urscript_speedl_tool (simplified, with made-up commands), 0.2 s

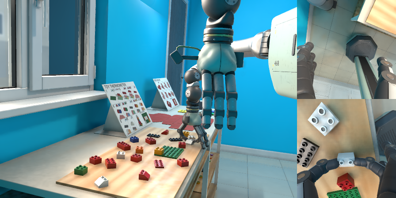R 217 351 1259, 0 100 0, 82 0 -57, 25, tips 0 -23 128, 23 77 145, 0 20 130, -23 79 145. L 140 95 566, 0 100 0, 6 0 100, 126, tips 0 76 145, 23 -74 147, 0 -74 147, -23 -74 147. Base. Camera 373, 1 12 99, 100 -5 0

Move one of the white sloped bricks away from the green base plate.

right: speedl(in_tool([0.000, 0.002, 0.021, 0.00, 0.00, 0.00]), a=5)
right: rq_move(233)
right: set_thumb([0.000, 0.000, 0.000])
right: set_index([0.000, 0.000, 0.000])
right: set_middle([0.000, 0.000, 0.000])
right: set_ring([0.000, 0.000, 0.000])
left: speedl(in_tool([0.000, 0.000, 0.000, 0.00, 0.00, 0.00]), a=5)
left: rq_move(0)
left: set_thumb([0.000, 0.000, 0.000])
left: set_index([0.000, 0.000, 0.000])
left: set_middle([0.000, 0.000, 0.000])
left: set_ring([0.000, 0.000, 0.000])
set_base([0.000, 0.000, 0.00])
